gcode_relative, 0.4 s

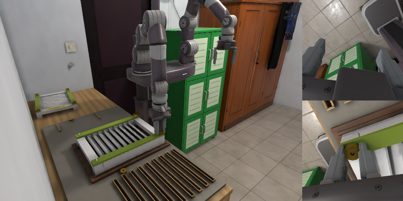R 368 -304 96, 0 0 -100, -16 -99 0, 24. L 327 210 354, 0 0 -100, -71 -70 0, 94. Base. Camera 982 -780 592, -75 53 -39, 58 81 -2

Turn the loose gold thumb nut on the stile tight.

T1 G91 G1 X0.5 Y0.4 Z-0.2 A0.0 B0.1 C-0.4 S34.1
T2 G91 G1 X0.3 Y-0.2 Z-0.1
